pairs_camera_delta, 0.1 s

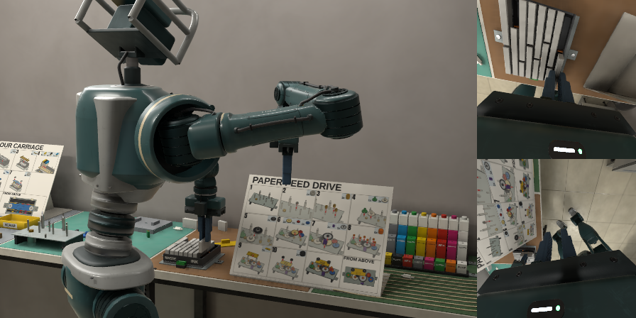R 119 49 1490, -3 99 16, -6 16 -99, 19. L -99 230 1782, -2 98 17, 94 7 -33, 8. Base. Camera 1408, 1 -99 -17

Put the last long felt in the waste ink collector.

R: position x=+0 y=+0 z=+0 | L: position x=-1 y=+3 z=+0 rotation rx=+0.0 ry=+0.1 rz=+0.0 grip=-8 | base forward=+0 left=+0 turn_left=+0.0
